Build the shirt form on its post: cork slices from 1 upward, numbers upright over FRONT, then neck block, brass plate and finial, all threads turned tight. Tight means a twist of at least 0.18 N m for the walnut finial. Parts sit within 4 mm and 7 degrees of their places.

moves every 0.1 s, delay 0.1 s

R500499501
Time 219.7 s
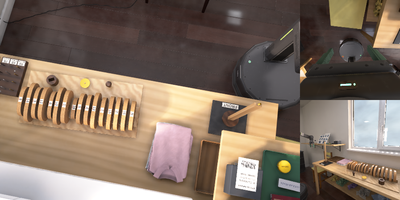C578 R736797281500600500400500507110e748698362

B499499501
B498496502
R500500501 B496491503
B495487505
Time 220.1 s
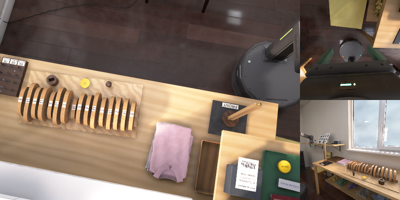C578 R735797281500600500400500506110e748698363

B493483508
B491479510
B488474511
B487470513
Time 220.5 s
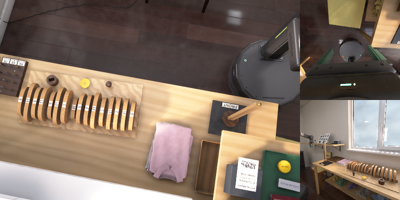C578 R731798285500600500400500504110e742698366

B485467514
B484463516
B483459518
B481456520
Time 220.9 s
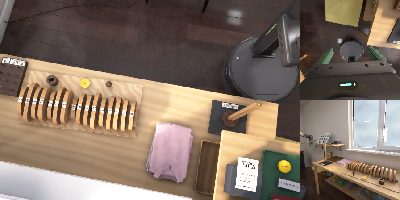C578 R722798292500600500400500499110e730698373

B479453521
B478449522
B477446523
B476444524
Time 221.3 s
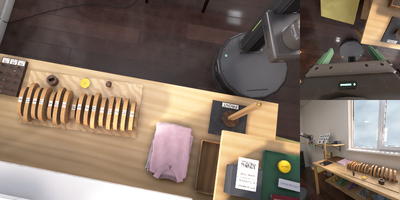C578 R709798300500600500400500493110e712698382

B476442525
B475439527
B473437528
B472435528
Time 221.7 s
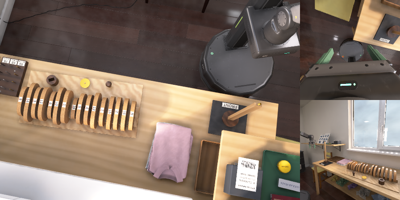C578 R690798311500600500401500484110e683698393

B472434528
B472432529
B472431530
B471431530
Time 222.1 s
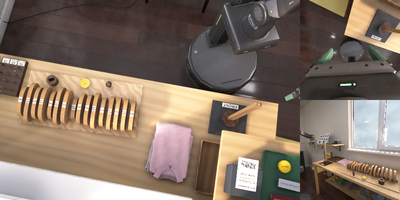C578 R669798320500600500403500475110e656698401

B471431530
B471430531
B471430531
B471431530
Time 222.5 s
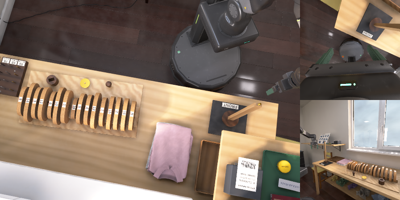C578 R651798326500600500405500468110e635698406

B471432529
B472432529
B472433529
B473435529
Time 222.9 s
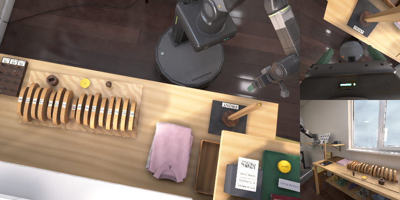C578 R629797332500600500409500459110e606698410

B474437528
B474439527
B475441525
B476444524
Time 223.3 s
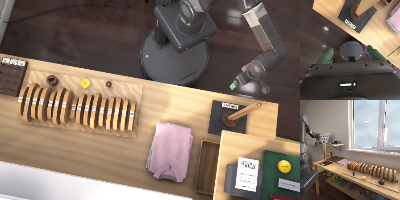C578 R607797335500600500413500451110e573698411

B477446523
B478449522
B480452521
B481456520
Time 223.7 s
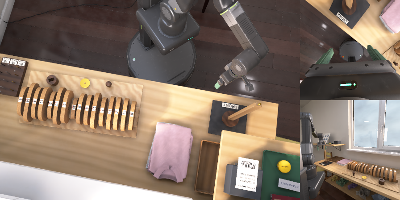C578 R592797336500600500416500446110e556698410

B482459518
B484463516
B485466515
B487470513
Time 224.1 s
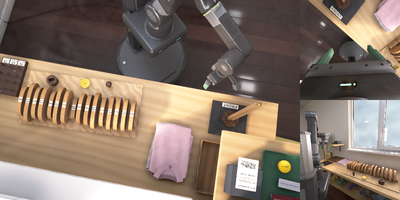C578 R579797337500600500419500442110e539698408

B489474511
B491478510
B492482508
B494487506
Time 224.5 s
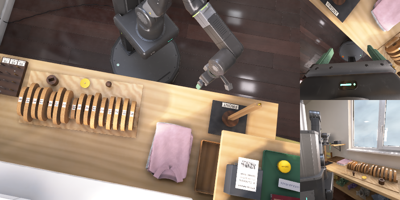C578 R571798336500600500421500439110e528698406

B496491504
B498495502
hold
hold
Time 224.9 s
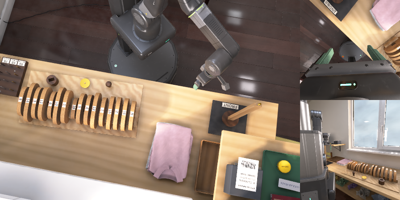C578 R569798336500600500421500438110e523698406

hold
hold
hold
R493500500500500500460
R485501499500501500460
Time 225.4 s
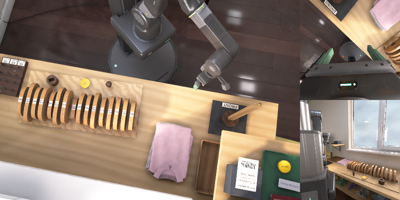C578 R569798336500600500422500438110e523698406

R472502497500502500460
R461503496500504500500
R452504495500506500460
R448505494500507500460
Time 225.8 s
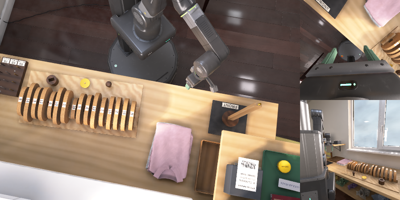C578 R555799335500600500419500442076e519697407

R446505493499507500460
R445506492499507501473
R445506492500507501500
R446507492500508501500
